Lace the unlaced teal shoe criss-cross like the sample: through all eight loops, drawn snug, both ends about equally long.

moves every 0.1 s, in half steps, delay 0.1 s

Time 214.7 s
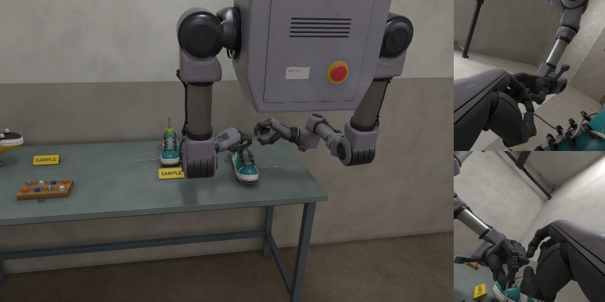C526 R528626550413548498452413504005t515532608i522561609m505543574r489540566l473537559e598605475 L521636552572547551443582504000t515461609i521450610m505455565r488458558l472460552e481606456

R495502468 L494506493467498508500
L494506493466498510500
R499500502500500500500 L495506496466498510500
L494506498467496508500
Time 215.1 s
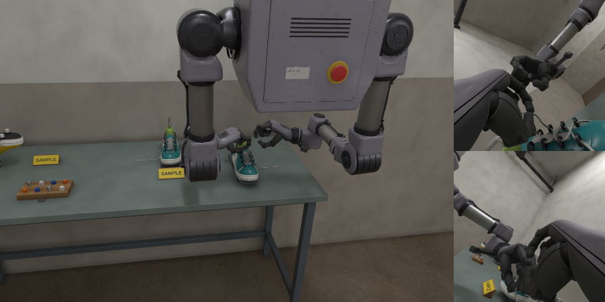C526 R528626545414551499449414506005t515532608i522561609m505543574r489540566l473537559e598606470 L520638550568563538438577484000t515461609i521450610m505455565r488458558l472461552e483606454

R500500500 L493506495467496508500
L493508495467498508500
L495508496467498508500
L494508498466498510500
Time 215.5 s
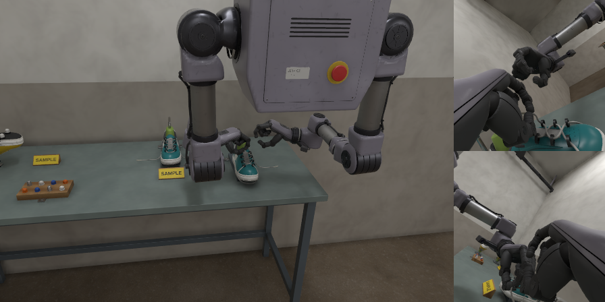C526 R528626545414551499449414506005t515532608i522561609m505543574r489540566l473537559e598606470 L518640549563575522434566464000t515461609i521450610m505455565r488458558l472461552e486606455

L494510498466498510500
L494512500467498508500
L494514500468498509500
L494514500470498510500
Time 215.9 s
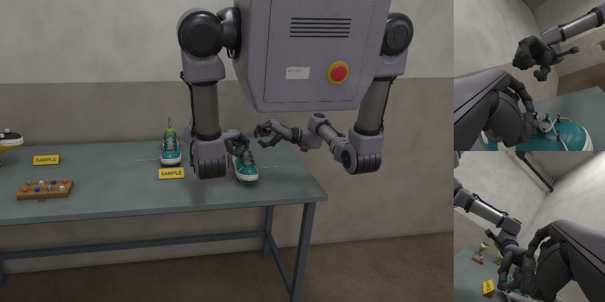C526 R528626545414551499449414506005t515532608i522561609m505543574r489540566l473537559e598606470 L517642547557582503431551448000t515461609i521450610m505455565r488458558l472461552e489605459

L496510499481500505500
hold
hold
hold
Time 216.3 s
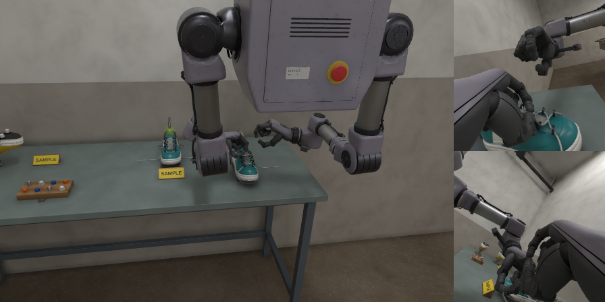C526 R528626545414551499449414506005t515532608i522561609m505543574r489540566l473537559e598606470 L516644547555583494430542443000t515461609i521450610m505455565r488458558l472461552e489605461

hold
R503514497503500497500 L500502506489494500500
R507528492505500493500 L497504512478488500500
R509534488505498493500 L499504514476484501500
